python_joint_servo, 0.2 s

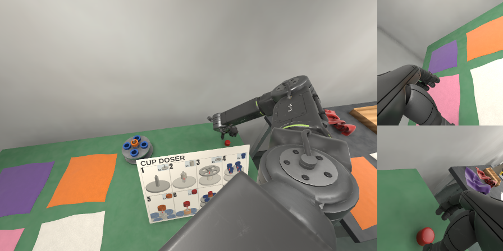R joints 75 73 -124 91 -132 67 -38, 364 -543 925, 0 0 -100, -13 -99 0, 49, tips 12 8 104, 20 70 105, 5 70 105, -8 34 56, -18 33 50. L joints 41 110 -70 127 59 -28 42, 369 432 1110, 0 0 -100, -100 0 0, 81, tips 13 10 103, 18 -89 104, 3 -90 105, -11 -90 102, -24 -88 86. Torso joints 909. Base. Head -40 48. Camera 113 -51 1577, 51 -43 -74, -64 -77 0
right.servo_j([1.303, 1.267, -2.165, 1.593, -2.309, 1.171, -0.664])
right.gripper.move(0.049)
right.move_thumb(0.012, 0.008, 0.104)
right.move_index(0.020, 0.070, 0.105)
right.move_middle(0.005, 0.070, 0.105)
right.move_ring(-0.008, 0.034, 0.056)
right.move_little(-0.018, 0.033, 0.050)
left.servo_j([0.717, 1.917, -1.214, 2.215, 1.023, -0.481, 0.733])
left.gripper.move(0.081)
left.move_thumb(0.013, 0.010, 0.103)
left.move_index(0.018, -0.089, 0.104)
left.move_middle(0.003, -0.090, 0.105)
left.move_ring(-0.011, -0.090, 0.102)
left.move_little(-0.024, -0.088, 0.086)
torso.move(0.909)
base.move(0.000, 0.000, 0.000)
head.move(-0.696, 0.839)

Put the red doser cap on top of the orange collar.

right.servo_j([1.261, 1.256, -2.167, 1.559, -2.282, 1.152, -0.607])
right.gripper.move(0.050)
right.move_index(0.020, 0.069, 0.105)
right.move_ring(-0.008, 0.033, 0.056)
right.move_little(-0.017, 0.033, 0.050)
